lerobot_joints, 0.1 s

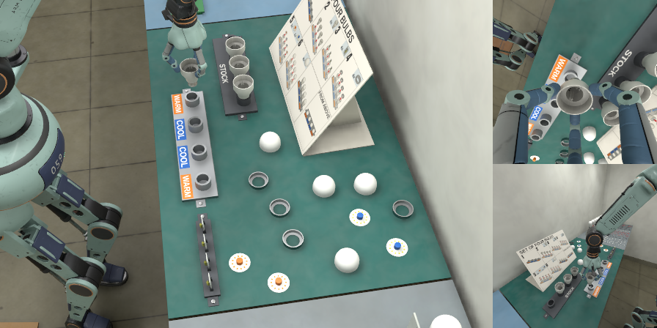R joints -36 26 110 -7 38 25, 359 277 132, 0 0 -100, 96 29 0, 50, tips 0 -34 146, 28 17 146, -28 16 146. Torso joints 274. Base. Camera 710 -908 1265, -11 61 -78, 99 15 -2
{"j1.pos": -36.3, "j2.pos": 26.2, "j3.pos": 109.8, "j4.pos": -7.5, "j5.pos": 37.8, "j6.pos": 25.2, "grip.pos": 35, "thumb_x.pos": 0.0, "thumb_y.pos": -33.7, "thumb_z.pos": 146.4, "index_x.pos": 28.0, "index_y.pos": 16.5, "index_z.pos": 146.1, "middle_x.pos": -27.7, "middle_y.pos": 16.2, "middle_z.pos": 146.0, "t1.pos": 274.2, "forward.pos": 0.0, "left.pos": 0.0, "turn_left.pos": 0.0}

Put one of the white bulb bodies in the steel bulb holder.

{"j1.pos": -35.2, "j2.pos": 26.9, "j3.pos": 112.0, "j4.pos": -8.1, "j5.pos": 35.1, "j6.pos": 24.8, "grip.pos": 24, "thumb_x.pos": 0.0, "thumb_y.pos": -26.0, "thumb_z.pos": 144.4, "index_x.pos": 18.5, "index_y.pos": 11.0, "index_z.pos": 143.3, "middle_x.pos": -18.5, "middle_y.pos": 10.9, "middle_z.pos": 143.3, "t1.pos": 274.2, "forward.pos": 0.0, "left.pos": 0.0, "turn_left.pos": 0.0}
